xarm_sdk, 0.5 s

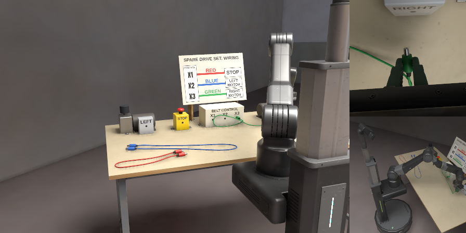R 635 -411 77, 15 1 -99, 4 -100 0, 15. Base. Camera -822 598 509, 94 -24 -26, -25 -97 -3
arm.set_servo_cartesian([635.5, -411.4, 76.9, -179.9, -8.6, 2.5])
arm.set_gripper_position(119)
base.move(0.0, 0.0, 0.0)

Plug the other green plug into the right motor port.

arm.set_servo_cartesian([672.8, -423.4, 49.8, -180.0, -8.7, -0.7])
arm.set_gripper_position(3)
